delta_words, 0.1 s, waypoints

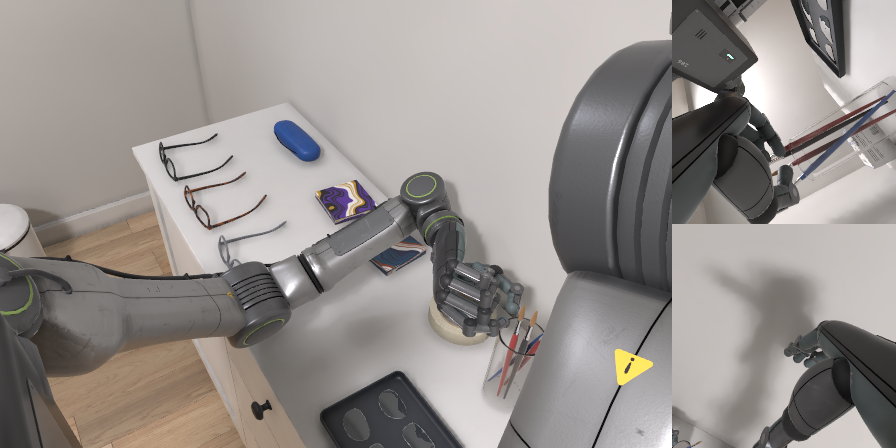R 283 41 422, 12 99 10, 83 -16 53, 114, tips 18 -13 147, 25 124 148, 5 125 149, -15 125 145, -33 123 122. L 247 613 488, 78 -1 -63, 63 1 78, 4, tips 21 -40 128, 21 -72 130, 8 -52 86, -12 -48 77, -26 -47 69. Camera 783, 0 67 74, 100 0 0

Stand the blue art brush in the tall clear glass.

R right 0 tipaway 0 L left 23 up 3 away 18 open 2t500502500i500498500m499500502r500500501l500500502
